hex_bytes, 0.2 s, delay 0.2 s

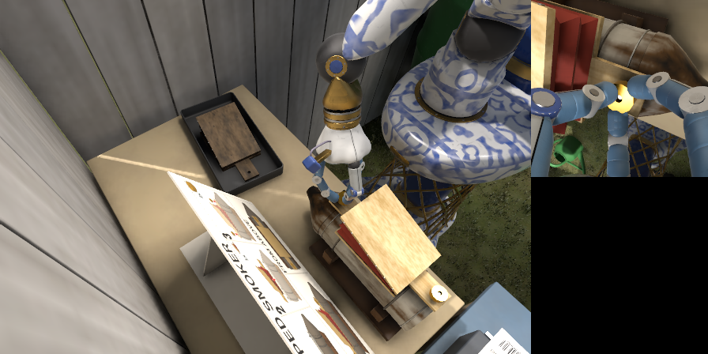R 144 561 329, 14 91 -40, -29 42 86, 15, tips 0 -11 143, 15 7 146, -17 8 146. Base. Camera 719, -1 83 55, 100 1 0

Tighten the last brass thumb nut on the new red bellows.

7F98027FE7AE988BD4FFF8007CB82085D82A84B7AB837856800800800
